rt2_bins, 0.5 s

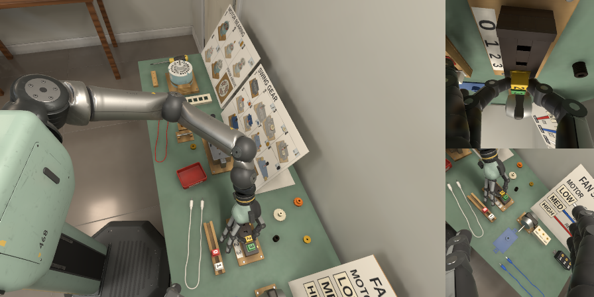R 467 -189 1186, 54 42 -73, 83 -44 35, 126, tips 0 -75 145, 23 74 147, 0 74 147, -23 74 147. L 604 4 856, 14 -57 -81, 97 24 -1, 15, tips 0 17 144, 23 -87 141, 0 -16 146, -23 -78 145. Base. Camera 466 -182 1689, 6 54 -84, 100 -3 5

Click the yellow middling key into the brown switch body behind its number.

0 128 128 128 128 128 128 0 128 128 128 128 128 128 128 128 128 128 128 128 128 128 128 128 128 128 249 128 147 137 128 128 128 128 100 145 128 128 128 128 128 128
